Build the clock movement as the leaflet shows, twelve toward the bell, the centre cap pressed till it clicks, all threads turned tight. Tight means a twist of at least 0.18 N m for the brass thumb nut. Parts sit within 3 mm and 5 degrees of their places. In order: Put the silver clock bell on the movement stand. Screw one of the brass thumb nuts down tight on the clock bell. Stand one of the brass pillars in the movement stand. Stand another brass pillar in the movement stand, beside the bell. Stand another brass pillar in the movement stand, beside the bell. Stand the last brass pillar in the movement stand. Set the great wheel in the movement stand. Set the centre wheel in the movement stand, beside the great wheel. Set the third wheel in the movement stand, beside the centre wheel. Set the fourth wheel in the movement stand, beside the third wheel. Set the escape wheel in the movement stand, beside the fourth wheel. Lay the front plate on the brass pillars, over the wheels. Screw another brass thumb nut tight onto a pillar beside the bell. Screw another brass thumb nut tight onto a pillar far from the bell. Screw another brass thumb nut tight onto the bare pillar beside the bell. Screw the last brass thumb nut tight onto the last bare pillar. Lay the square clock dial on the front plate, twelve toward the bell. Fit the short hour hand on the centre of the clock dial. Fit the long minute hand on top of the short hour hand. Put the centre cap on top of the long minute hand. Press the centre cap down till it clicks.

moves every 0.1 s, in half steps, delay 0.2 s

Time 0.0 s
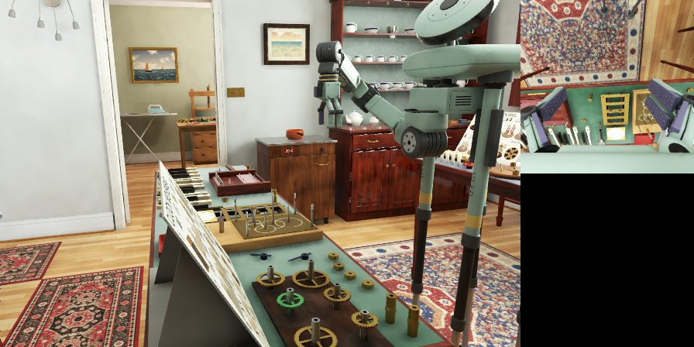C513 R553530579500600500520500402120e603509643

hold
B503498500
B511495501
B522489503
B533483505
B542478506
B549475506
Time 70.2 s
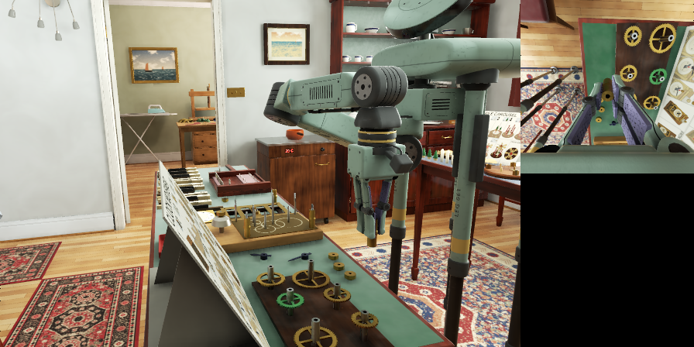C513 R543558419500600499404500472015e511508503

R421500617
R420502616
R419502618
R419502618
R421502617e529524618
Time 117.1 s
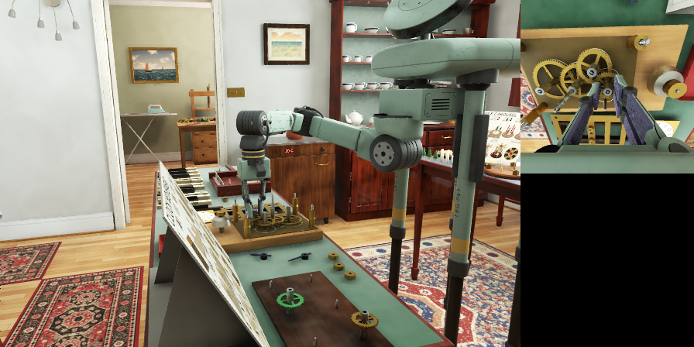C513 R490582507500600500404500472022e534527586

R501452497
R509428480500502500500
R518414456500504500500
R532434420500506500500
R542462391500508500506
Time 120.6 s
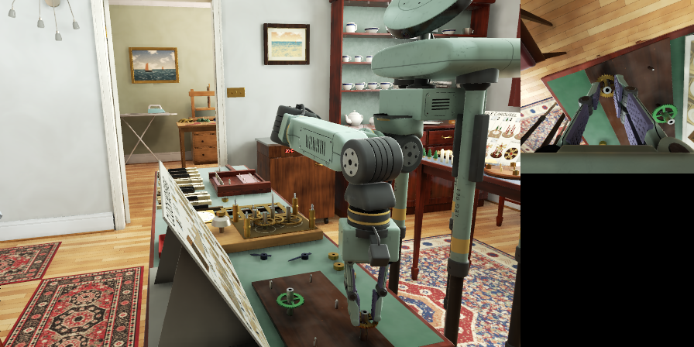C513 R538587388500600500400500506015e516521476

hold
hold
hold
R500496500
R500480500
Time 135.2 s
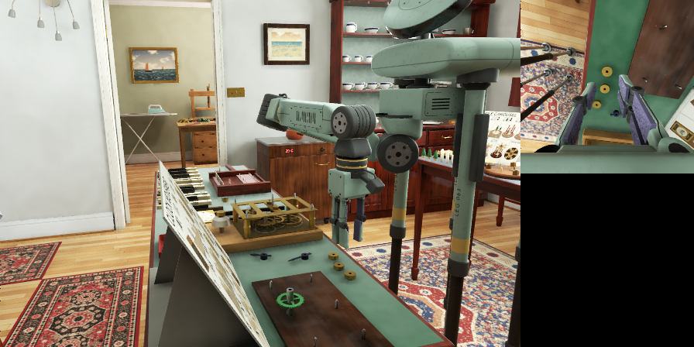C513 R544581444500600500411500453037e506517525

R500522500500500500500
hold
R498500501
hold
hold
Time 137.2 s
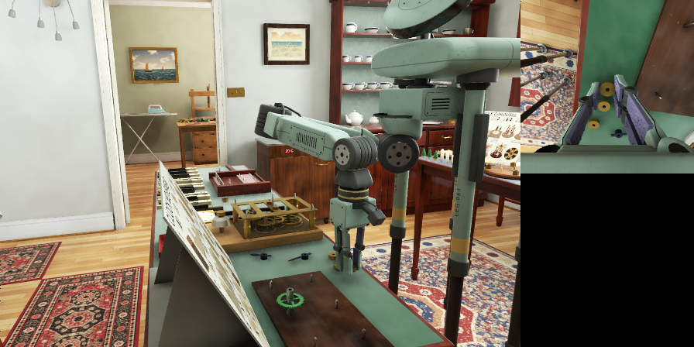C513 R544588443500600500412499453023e505519525

R459386532500458500500e511488549
R431412553500436500500
R410442568502418499500
R396472576503406501500
R393492578501402502500
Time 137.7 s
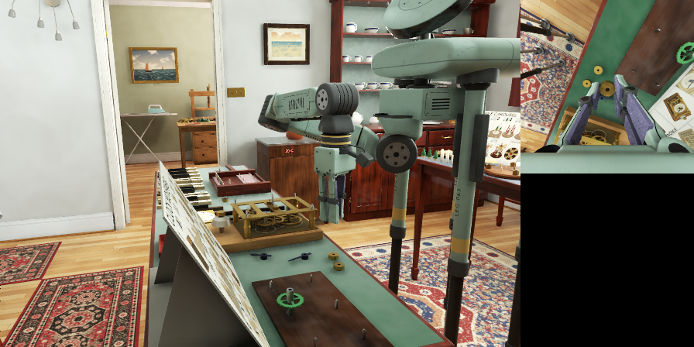C513 R531563454500600499440499420023e508519540

R391500582501398502500
R392502581501400502500
R397504578503404501500e521536558
R399506577502404503500e527512556
R405514571502410503500e531488556
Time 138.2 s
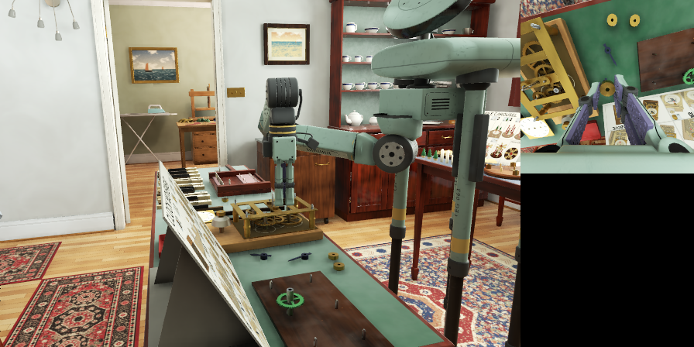C513 R504562474501600499523499403023e511536557

R416522562501422502500e533472550
R439532546501444502500e531462540
R464538526499468503500e523470526
R486528511501486502500e511488514
R495512503e503496505
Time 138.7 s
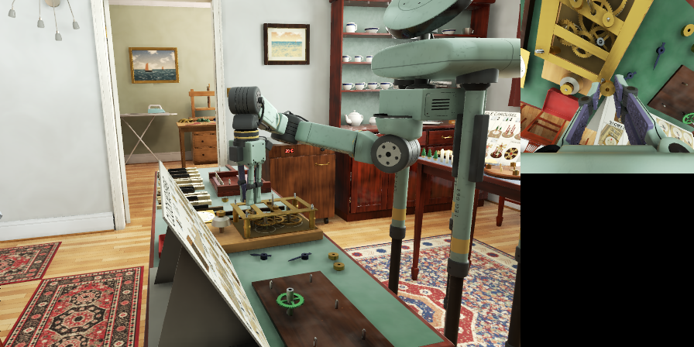C513 R486568488500600500573500432023e518530569

hold
hold
R501506502e505492504
R501512502e507490508
R500514500e507484503
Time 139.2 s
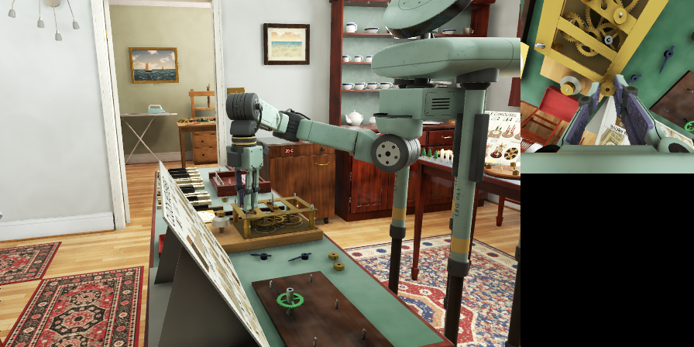C513 R485570488500600500574500433023e519529569

R499512498e505488504
R502508499e504492502
R500504500e503498505
Re501500502
R500500500
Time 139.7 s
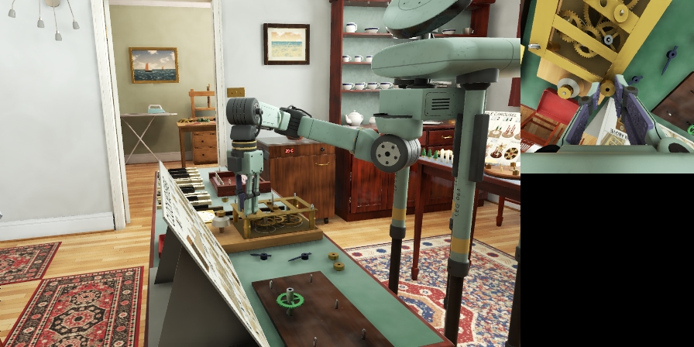C513 R485573488500600500574500433023e520526570

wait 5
R503510501
R503518501500508500500
R500516500500546500500
R501506502500588500500
R501506502500614500500
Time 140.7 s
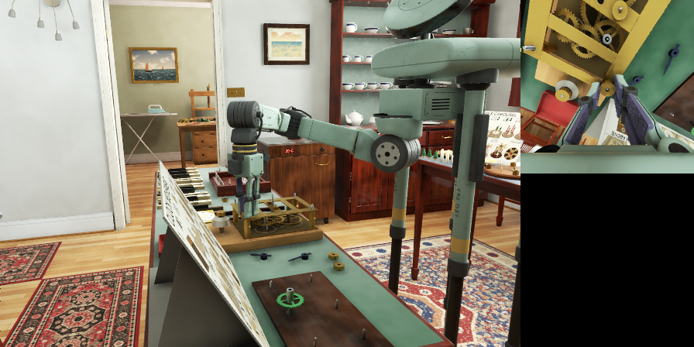C513 R485575488500600500566500424023e520526570

R501506502500620500500
R501506502499618498500
R501506502499620498500
R500506500500618500500
R500506500500620500500e511462496
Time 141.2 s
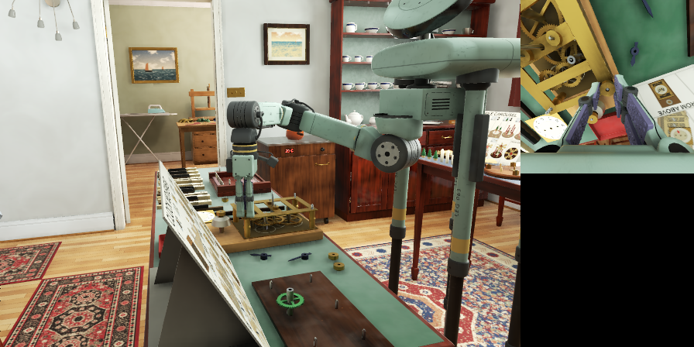C513 R485575488500600500469500405023e522519570

R500506500500618500500e506482499
R500506500500620500500e502496499
R500506500500618500500
R500506500500620500500e498504501
R500506500500620500500
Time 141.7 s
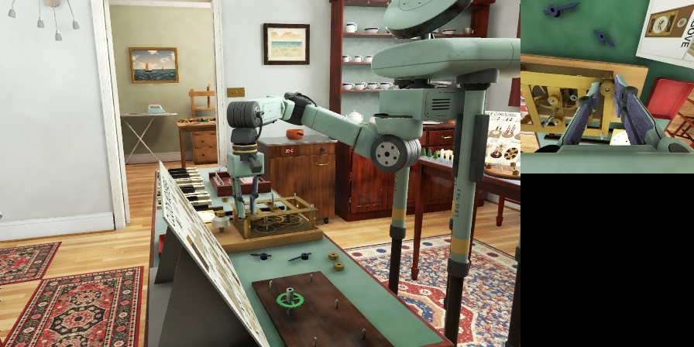C513 R486575488500600500402500480023e524514570

R500506500500618500500e498506501
R500506500500620500500e498506501
R498506501500620500500e498504501
R498506501500620500500e498506501
R498506501500620500500
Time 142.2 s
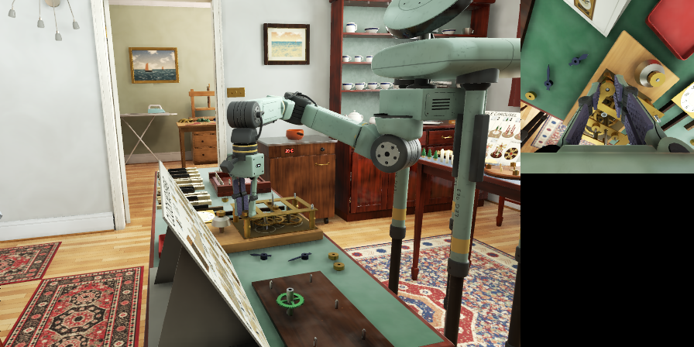C513 R486575488500600500434500575023e524514570

R498506501500618500500e499506503
R498506501500618500500e499504503
R499506503500620500500e503496501
R499504503500620500500e501502502
R499504503500620500500
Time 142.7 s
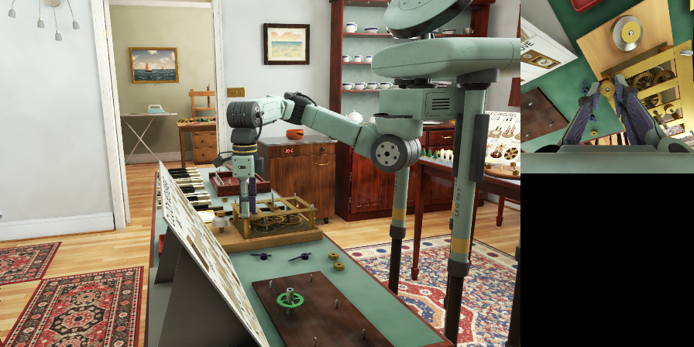C513 R486575488500600500533500594023e524514570

R499504503500620500500e498510504
R499504503500622500500e499506503
R501504502500614500500
R501504502500572500500
hold
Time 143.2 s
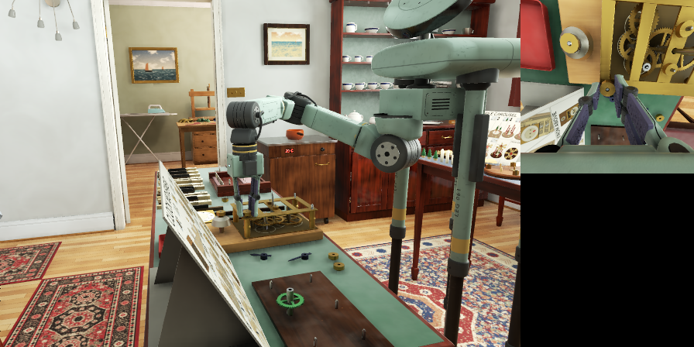C513 R485575488500600500598500518023e524513570

hold
hold
R501504502500502500510
hold
hold
hold
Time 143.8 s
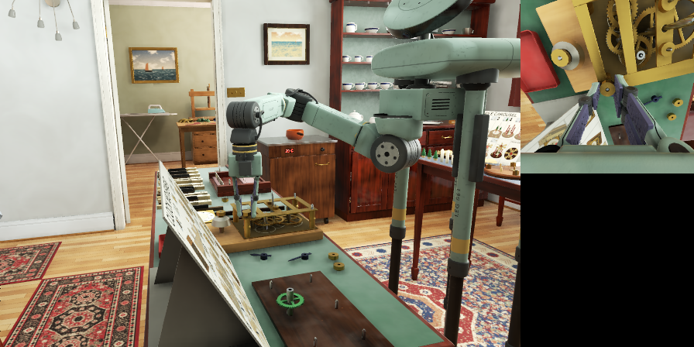C513 R486575488500600500600500505026e525512569

hold
hold
R500500500500472500500
R500500500500424500500
R500500500500390500500e487540505
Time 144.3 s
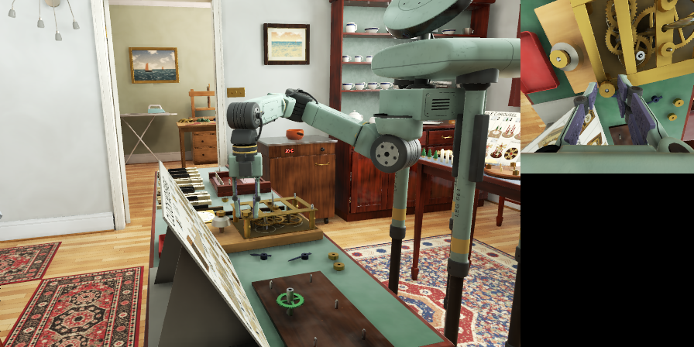C513 R486575488500600500599500512033e525512570

R500502500500378500500
R500502500500378500500
R500500500500374500500
R500500500500374500500
R500500500500376500500
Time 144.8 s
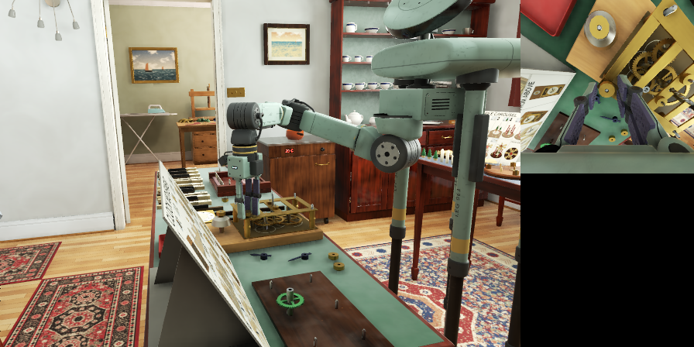C513 R486576488500600500538500592033e522522571

R500500500500374500500
R500500500500376500500e491536501
R500500500500374500500e496518500
R500502500501374502500e502492499
R500500500501376502500
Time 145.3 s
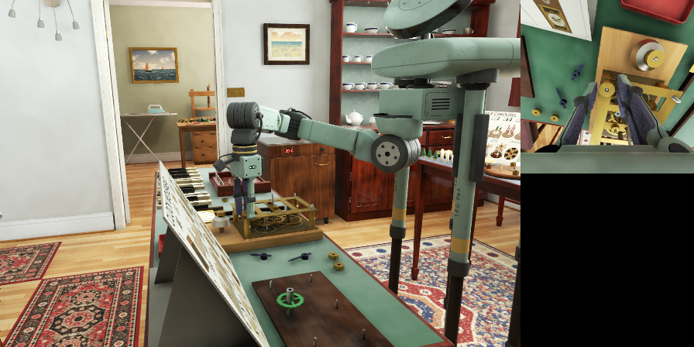C513 R486576488500600500433500574033e520529571

R500500500500376500500
R500500500499376498500e501498502
R500500500500376500500
R500498500500376500500
R499502498500376500500e500500500
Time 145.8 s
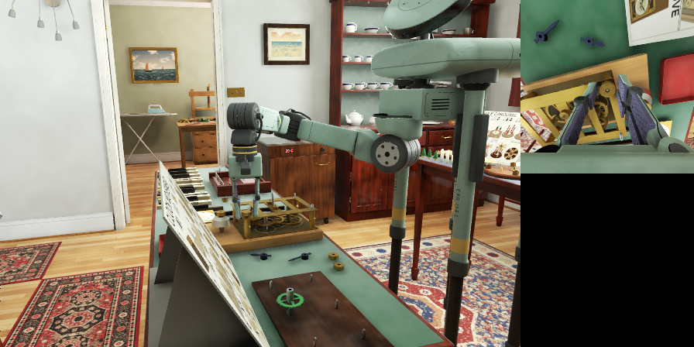C513 R486575488500600500404500472033e520528571

R500502500500376500500e504488502
R501500502500374500500
R500500500500374500500e497510499
R499500498500376500500e502490499
R500498500500402500477
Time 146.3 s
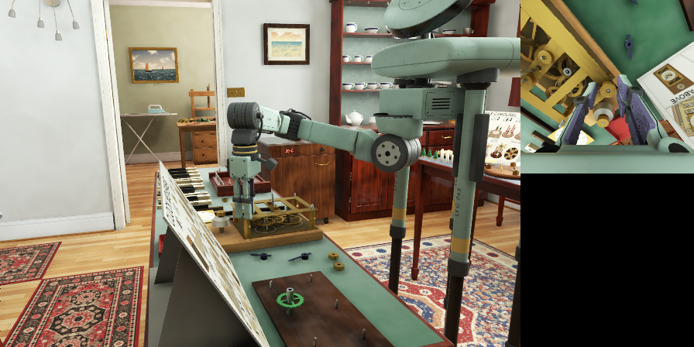C513 R486576488500600500483500401033e520530571

R500498500500450500500
hold
R500502500
hold
R500502500500500500500
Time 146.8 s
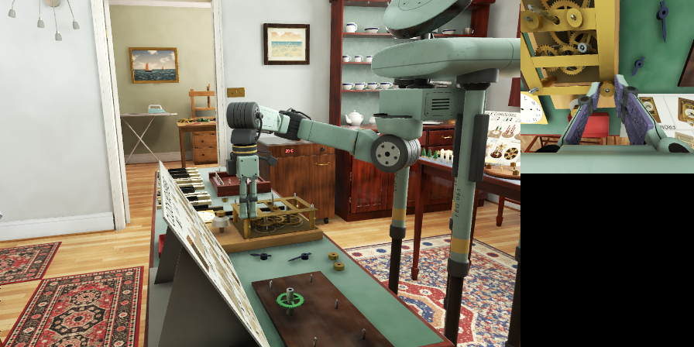C513 R486575488500600500527500404023e520529570

R500502500500526500500
R500502500500574500500
R500502500500610500500
R500502500500622500500
R500500500500624500500
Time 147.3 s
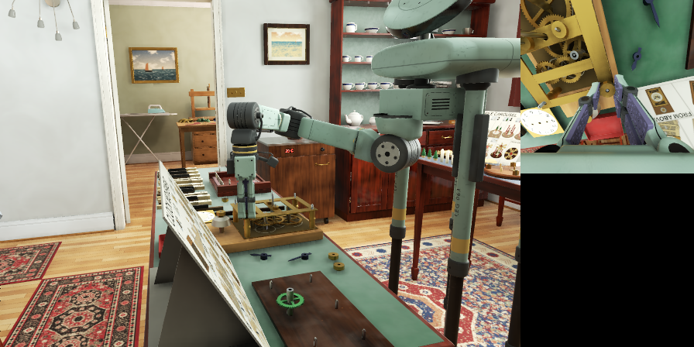C513 R486575488500600500482500402023e521526571

R500500500500624500500
R500500500500626500500
R498500501500626500500e513456495
R498500501500624500500e511464496
R498500501500626500500e503488498
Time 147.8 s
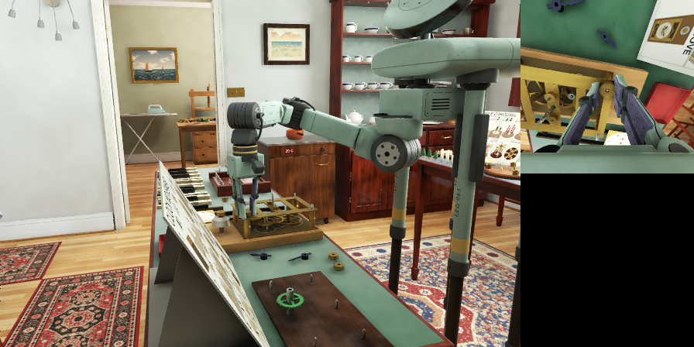C513 R486576488500600500404500472023e523516570

R498500501500626500500
R501500502500624500500e499500498
R501500502500626500500e498504501
R501500502500624500500e500500500
R501500502499624498500e500502500
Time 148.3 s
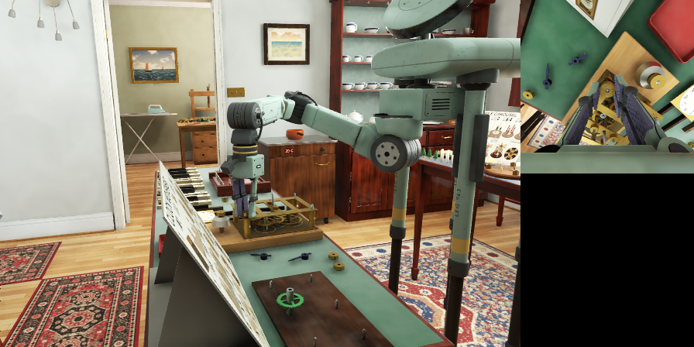C513 R486576488500600500434500575023e524514570

R501500502499626498500e502496499
R501500502500624500500e498506501
R501500502500624500500
R501500502499624498500e498508501
R501500502499626498500e498504501
